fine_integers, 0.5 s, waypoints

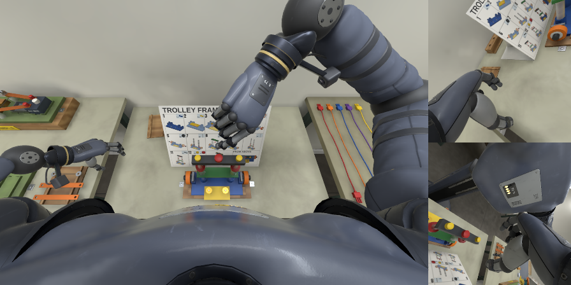R 289 -24 414, 12 50 -86, -97 26 1, 47, tips 15 4 124, 15 89 126, 6 44 74, -10 40 66, -22 39 59. L 314 401 144, 0 0 -100, -76 64 0, 70, tips 15 -4 125, 24 -89 126, 7 -89 125, -10 -40 66, -21 -39 60. Base. Head 0 63. Camera 113 0 691, 45 0 -89, 0 -100 0
28902,-2443,41356,-16273,21289,4708,4711,1498,441,12431,1487,8933,12555,606,4372,7441,-974,4037,6626,-2156,3887,5922,31422,40051,14403,-13233,28477,16,6980,1500,-439,12452,2355,-8929,12596,673,-8909,12547,-982,-4033,6581,-2111,-3880,5972,0,0,0,-15,11003

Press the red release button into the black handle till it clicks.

28856,-2380,41897,-16266,21227,4627,4742,1513,416,12429,1481,8939,12552,572,4372,7426,-978,4084,6572,-2136,3880,5920,29818,42915,14281,-13234,28479,14,7002,1506,-389,12442,2351,-8950,12594,669,-8931,12549,-986,-4045,6539,-2130,-3925,5935,-16,-1,2,-17,11001
